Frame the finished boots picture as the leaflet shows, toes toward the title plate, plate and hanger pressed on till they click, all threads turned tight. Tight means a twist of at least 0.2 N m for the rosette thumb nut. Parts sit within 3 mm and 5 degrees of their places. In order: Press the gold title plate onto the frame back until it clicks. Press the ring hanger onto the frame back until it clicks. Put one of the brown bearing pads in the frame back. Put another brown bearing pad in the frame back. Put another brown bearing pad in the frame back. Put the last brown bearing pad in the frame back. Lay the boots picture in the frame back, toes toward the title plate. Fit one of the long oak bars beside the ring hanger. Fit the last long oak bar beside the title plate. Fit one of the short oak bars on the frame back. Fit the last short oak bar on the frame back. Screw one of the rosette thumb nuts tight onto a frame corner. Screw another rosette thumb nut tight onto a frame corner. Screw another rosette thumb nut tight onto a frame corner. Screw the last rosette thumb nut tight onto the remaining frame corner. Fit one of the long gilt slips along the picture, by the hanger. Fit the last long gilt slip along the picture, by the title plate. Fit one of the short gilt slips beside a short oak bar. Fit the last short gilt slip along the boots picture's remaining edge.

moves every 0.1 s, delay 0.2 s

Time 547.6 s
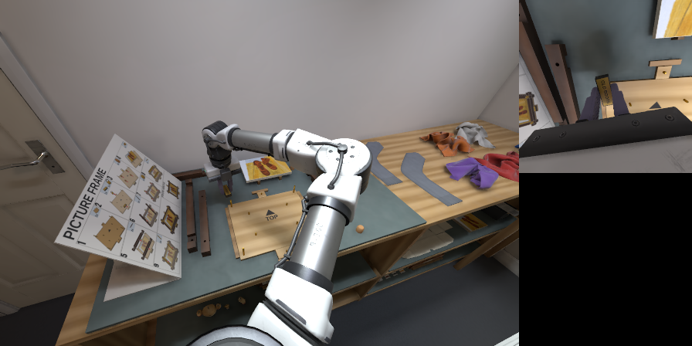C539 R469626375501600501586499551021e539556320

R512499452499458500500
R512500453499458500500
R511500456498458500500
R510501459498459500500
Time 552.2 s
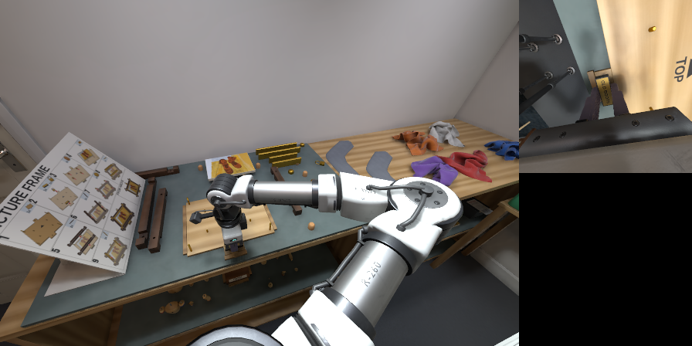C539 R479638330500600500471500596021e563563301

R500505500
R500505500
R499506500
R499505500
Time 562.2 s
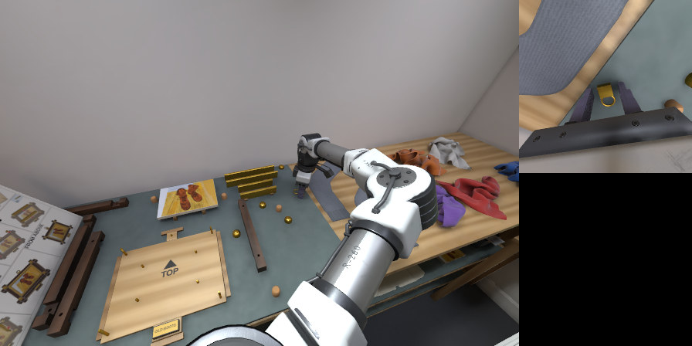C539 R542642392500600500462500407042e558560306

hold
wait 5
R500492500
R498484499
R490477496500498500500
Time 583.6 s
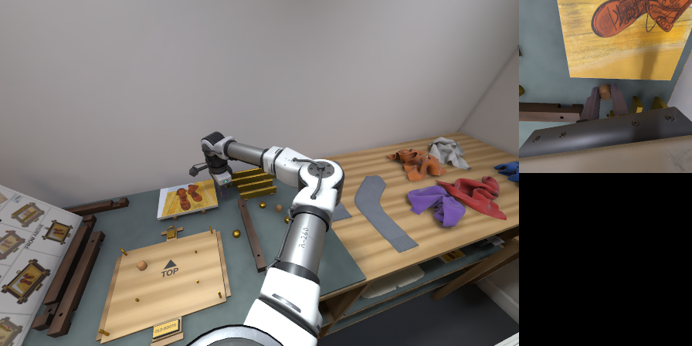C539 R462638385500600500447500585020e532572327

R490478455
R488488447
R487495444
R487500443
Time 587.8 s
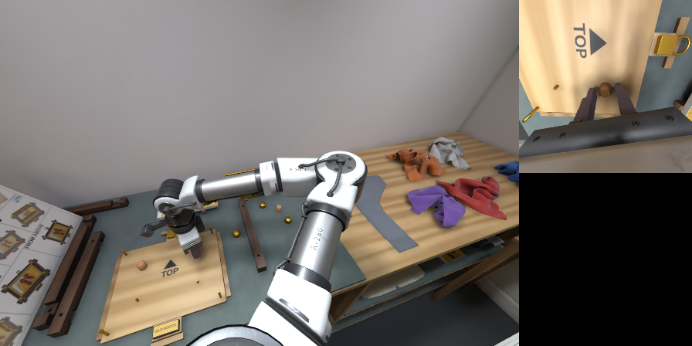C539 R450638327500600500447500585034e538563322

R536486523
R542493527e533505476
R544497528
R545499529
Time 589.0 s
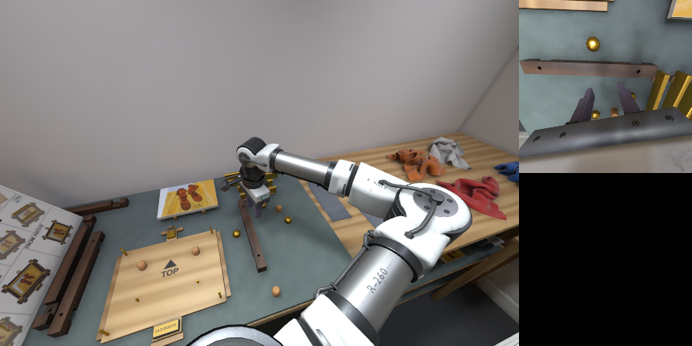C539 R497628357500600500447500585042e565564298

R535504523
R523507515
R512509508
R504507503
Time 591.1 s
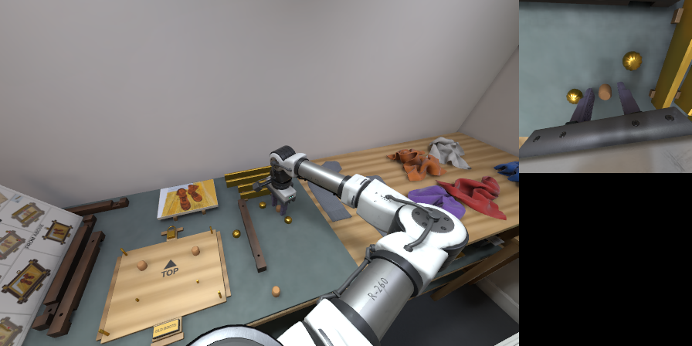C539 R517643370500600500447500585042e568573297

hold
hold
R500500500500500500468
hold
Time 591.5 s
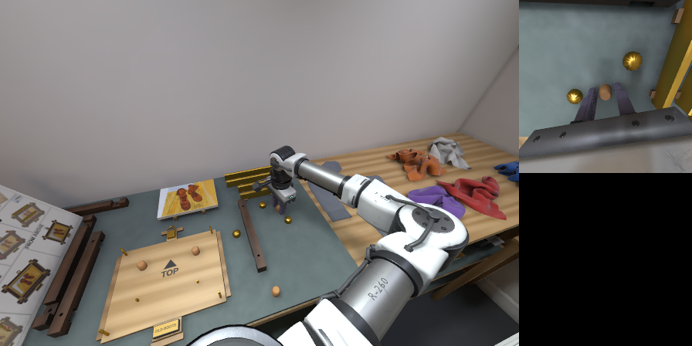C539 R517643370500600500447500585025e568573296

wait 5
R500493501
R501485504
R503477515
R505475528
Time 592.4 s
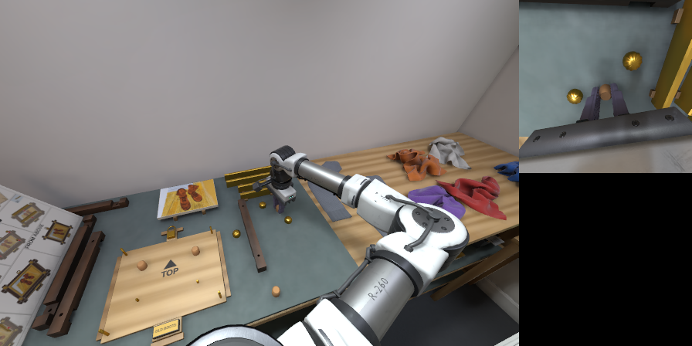C539 R517642370500600500447500585020e568573296

R507477541
R508482547
R507487542
R505491531
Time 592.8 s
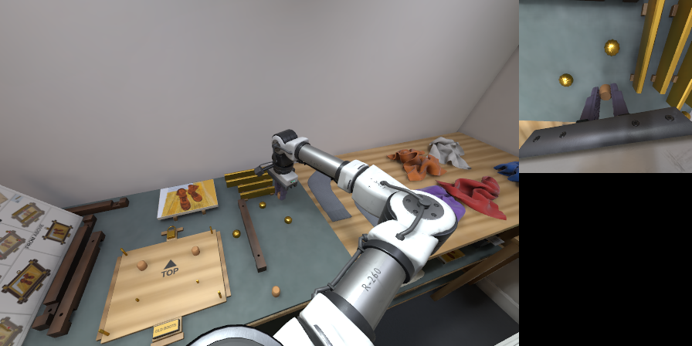C539 R519632381500600500447500585020e563569302

R503495516
R502498506
hold
R500500500
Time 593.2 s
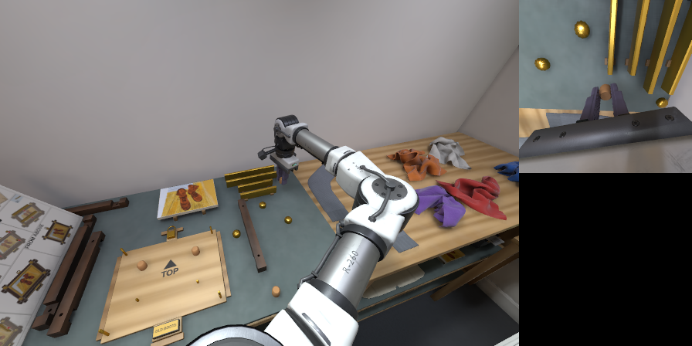C539 R521628394500600500447500585020e556569310

hold
B498502500
B495506500
B491512500
B488517500
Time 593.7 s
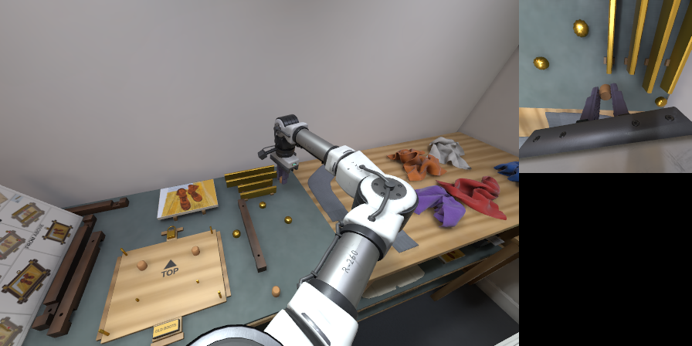C540 R521628394500600500447500585020e556569310

B485521500
B481525500
B478529500
B475532500
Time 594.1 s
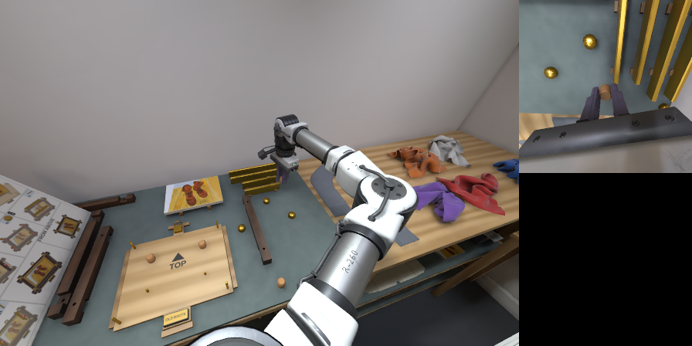C539 R521628394500600500447500585020e556569310

B473535500
B471538500
B470541500
B468543500
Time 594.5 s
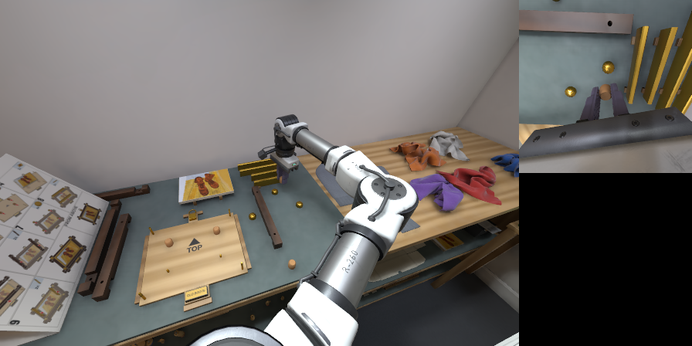C539 R521628394500600500447500585020e556569310

B467545500
B466545500
B466545500
B466545500
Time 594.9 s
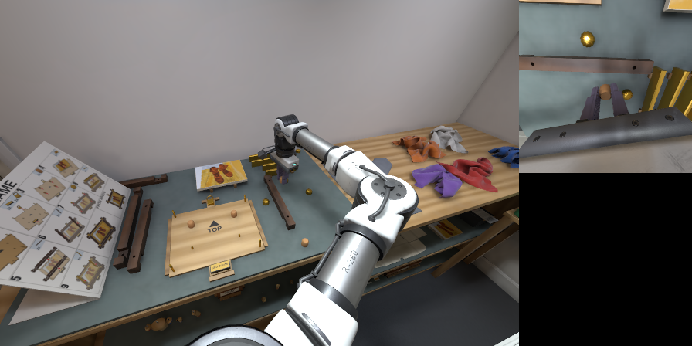C539 R521628394500600500447500585020e556569310

B466545500
B467544500
B469542500
B471539500
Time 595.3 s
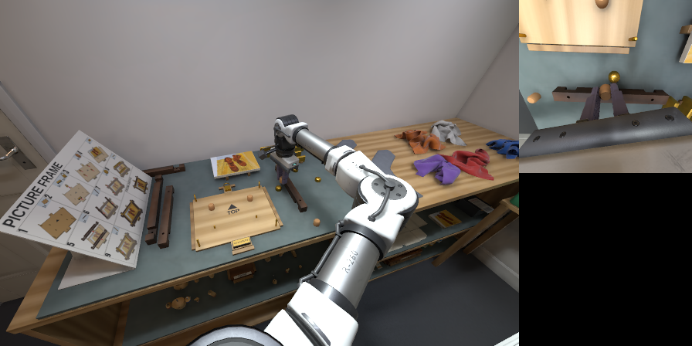C539 R521628394500600500447500585020e554569308

B472536500
B474534500
B477531500
B481526500
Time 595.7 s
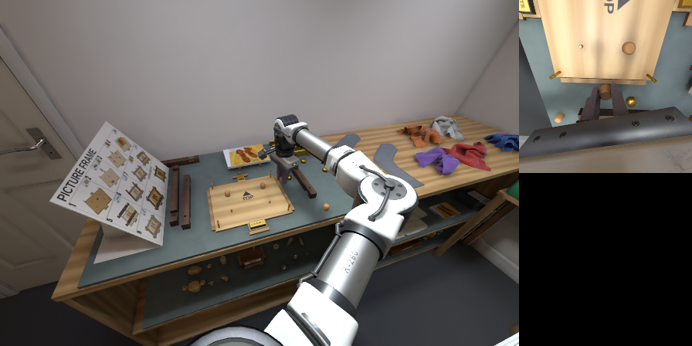C539 R521628394500600500447500585020e556569310

B484522500
B487518500
B490513500
B493508500
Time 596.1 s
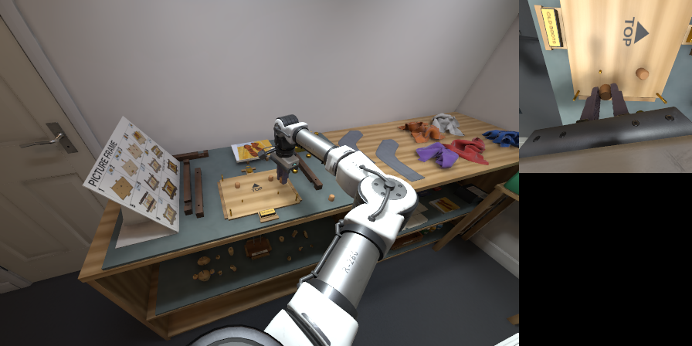C539 R521628394500600500447500585020e556569310

hold
hold
hold
hold
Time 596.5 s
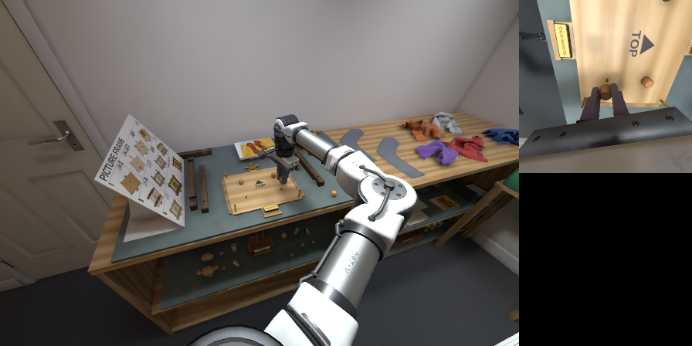C539 R521628394500600500447500585020e556569311

hold
R499516500
R499530501
R499526501
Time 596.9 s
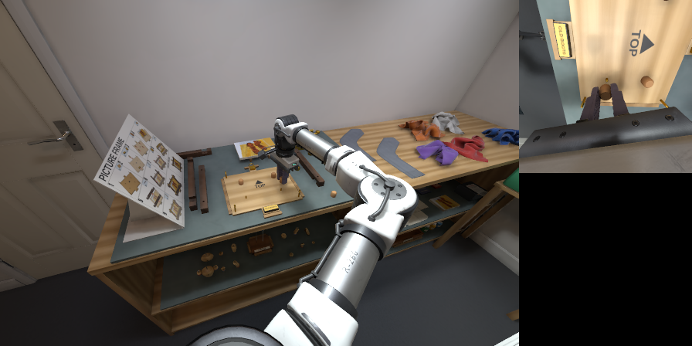C539 R521628394500600500447500585020e556569310

hold
hold
hold
hold
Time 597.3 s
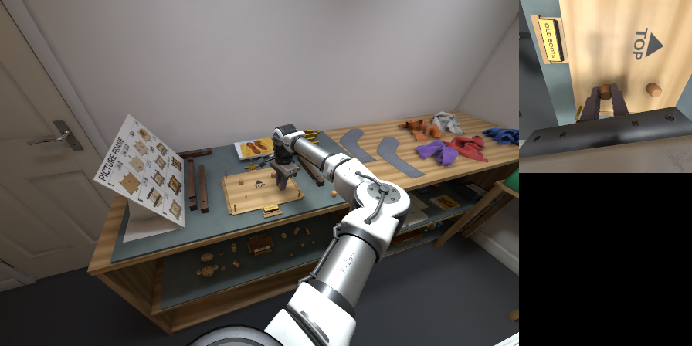C540 R521636394500600500447500585020e556573311

hold
R500500500
R500501500
R500503501
R501505502
R501505501
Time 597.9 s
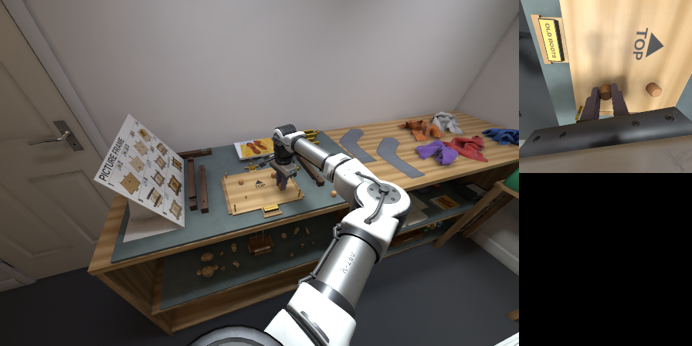C539 R521636395500600500447500585020e556573311

R500505500
R500505500
R500505500
R500505500
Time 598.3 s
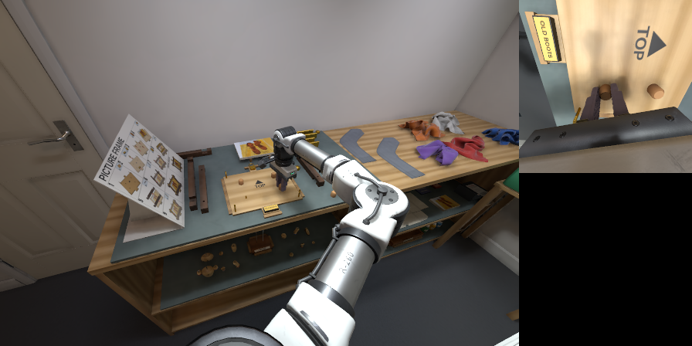C539 R521638395500600500447500585020e555574311

R500504500
hold
hold
hold
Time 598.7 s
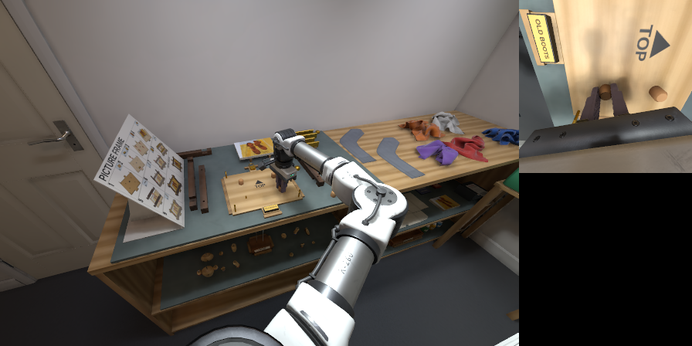C539 R521640395500600500447500585020e555575311

R500500500500500500514
hold
hold
hold
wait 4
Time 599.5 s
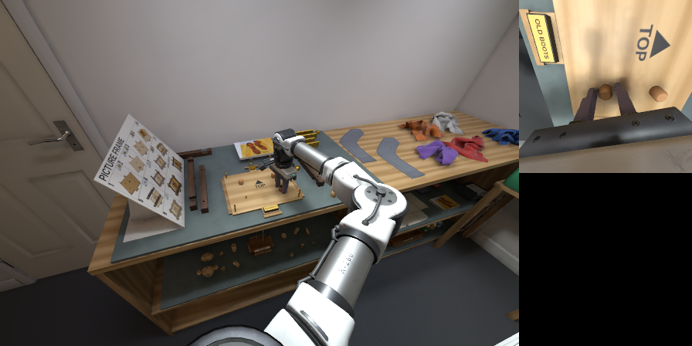C539 R521640395500600500447500585034e555575311

R500493500
R501485500
R506477500
R514474499500500500508
R526477497
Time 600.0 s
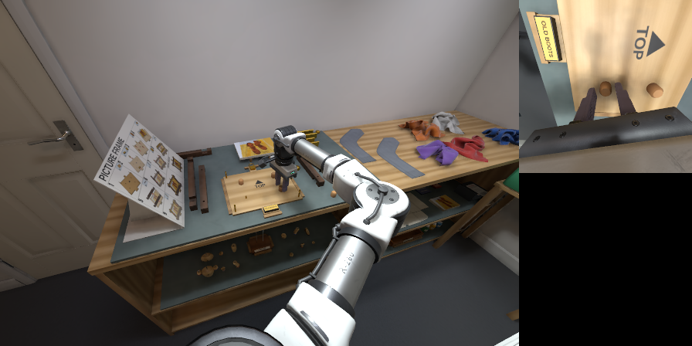C539 R521636395500600500447500585034e556573311

R537483496
R546491495499500500500
R549496495
R550499495
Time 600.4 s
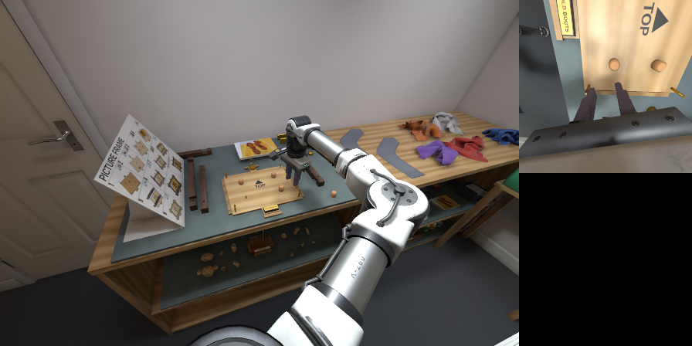C539 R531628394500600500447500585034e559569308

R550500495
R550500495
R550501495
R546502495
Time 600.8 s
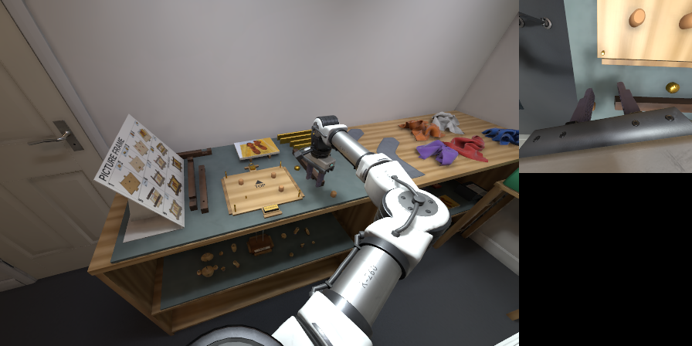C539 R554627392500600500447500585042e563569302

R539504496
R525507497
R512509499
R504507500
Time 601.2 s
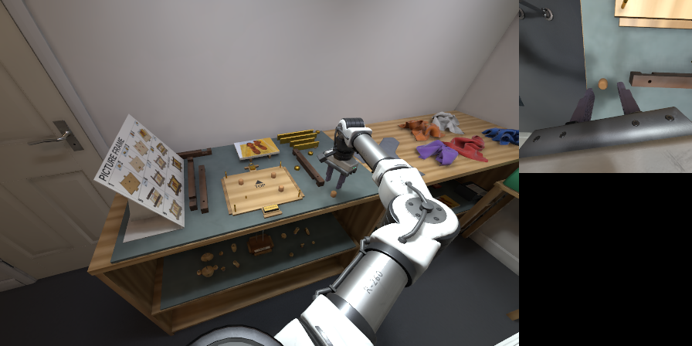C539 R572628390500600500447500585042e566571300

hold
R500500500
hold
hold
R500504500
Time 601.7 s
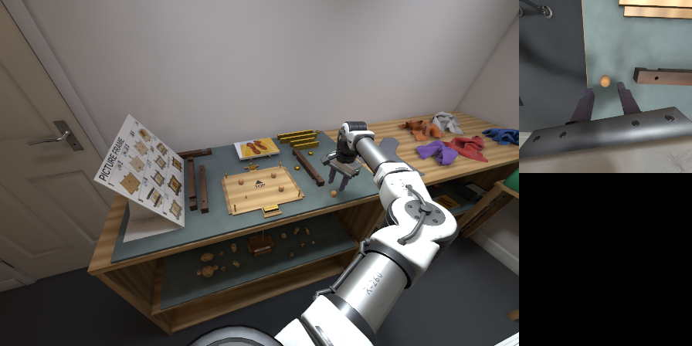C539 R574630389500600500447500585042e566572299

R500510500
R500515500
R500518500
R500519500
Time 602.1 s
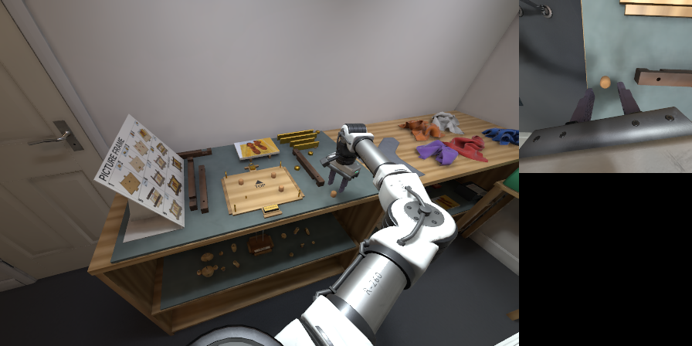C539 R574633389500600500447500585042e566573299

R500517499
R500514500
R500510500
R500505500
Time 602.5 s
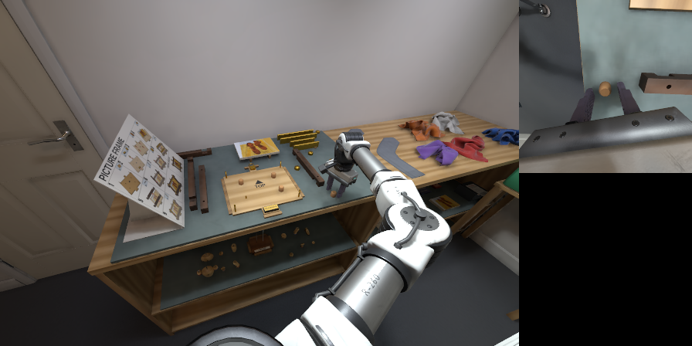C539 R574640389500600500447500585042e566576299

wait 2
R500500500500500500460
R500500500500500500460
R500500500500500500460
hold
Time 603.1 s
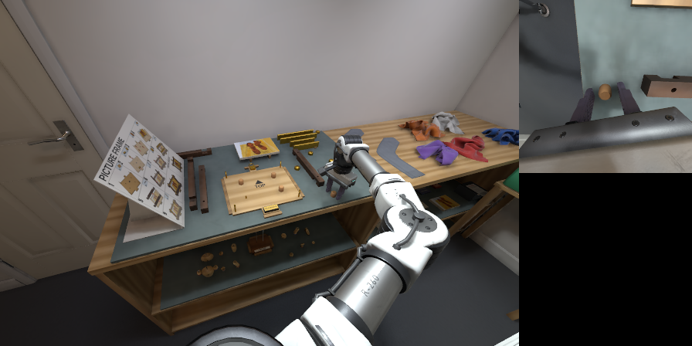C539 R574642389500600500447500585042e566578299

R500500500500500500472
hold
hold
hold
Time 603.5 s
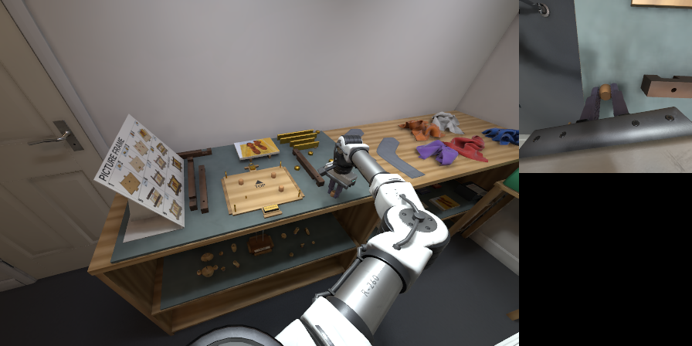C539 R574642389500600500447500585020e566578299

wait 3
R500492500
R498483500
R492473500
R484469499
R472471498
R460478497
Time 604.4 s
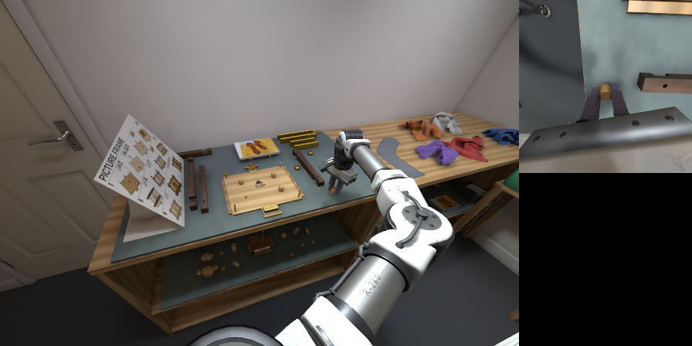C539 R573636389500600500447500585020e566575299

R451487498
R447494497500500501500
R446498497
R446499497
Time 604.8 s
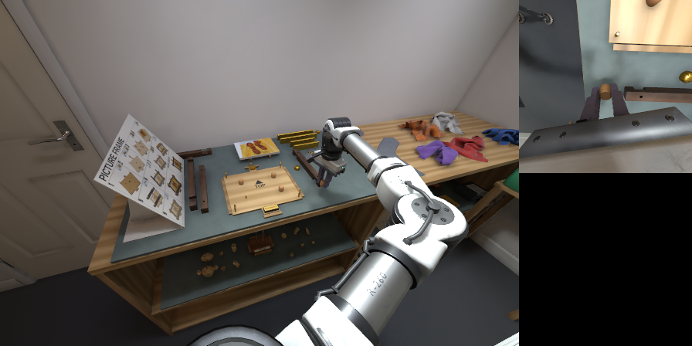C539 R557627388501600500447500585020e566569298

R445500497
R445500497
R446500497
R446500497
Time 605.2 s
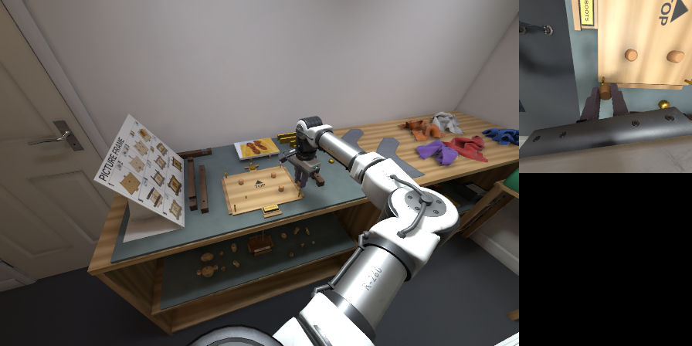C539 R535626387500600500447500585020e564567301

R446500497
R446500497
R446502497
R448505497
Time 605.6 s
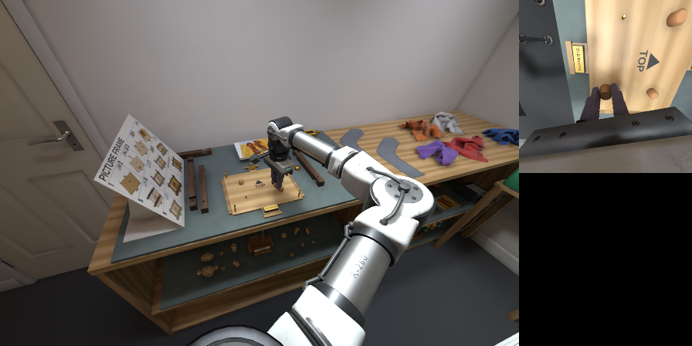C539 R512626386500600500447500585020e558566308

R455512498
R465518498
R479520499
R491518499
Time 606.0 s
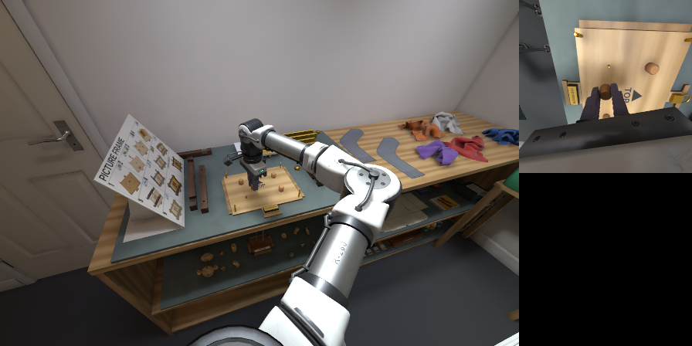C539 R493627385500600500447500585020e549566316

R498510500
R500504500501500500500
hold
hold
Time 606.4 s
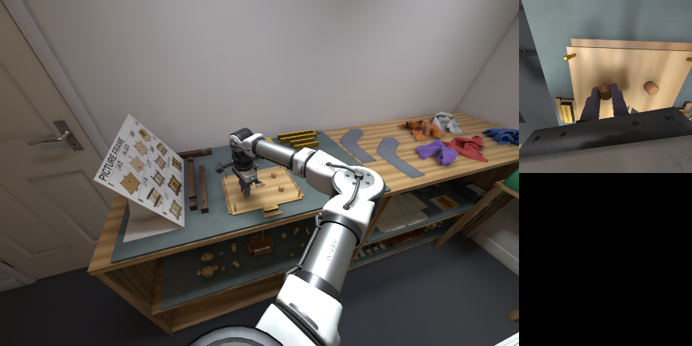C539 R485635384499600500447500585020e547570318

hold
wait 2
R500501499
R500503499
R500505499499500499500
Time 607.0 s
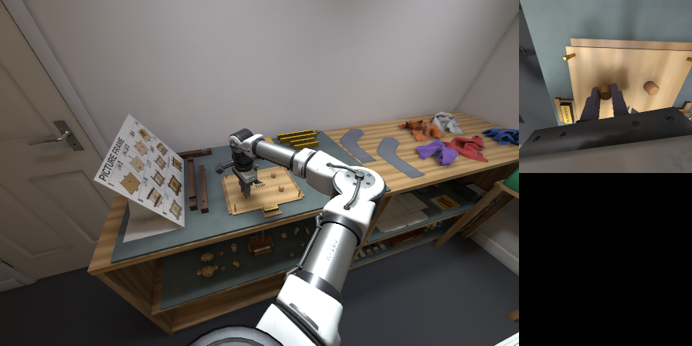C539 R485635384499600500447499585020e547570318

R500505499
R500505499
R500505500
R500505500
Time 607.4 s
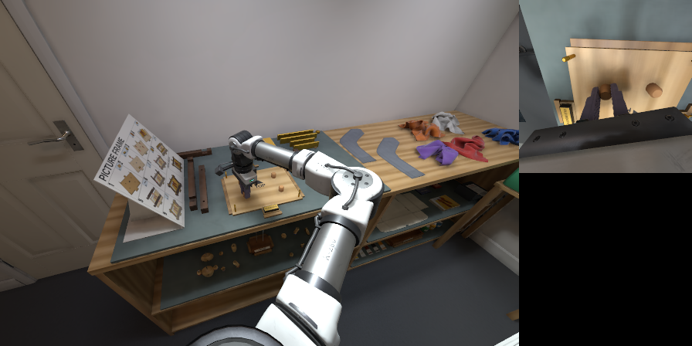C539 R485637384500600499447501585020e546570318

R500505500
R500505500
R500504500
hold
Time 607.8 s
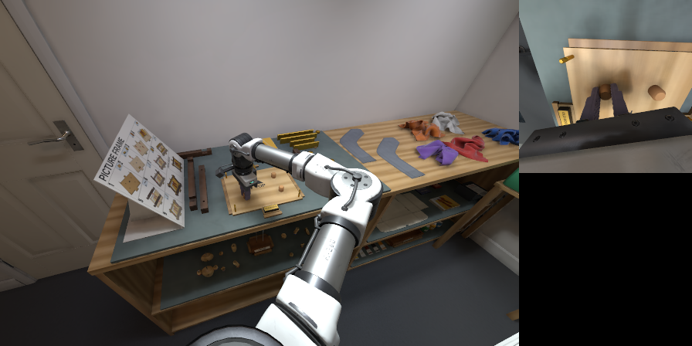C539 R485640384500600499447501585020e547571319

R500501500
hold
hold
R500500500500500500514
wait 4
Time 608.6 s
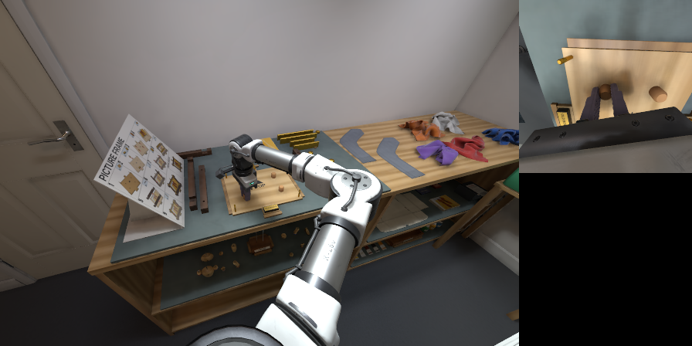C539 R485640384500600500447501585020e547572319

hold
hold
hold
R500492500
R501484502500501500540
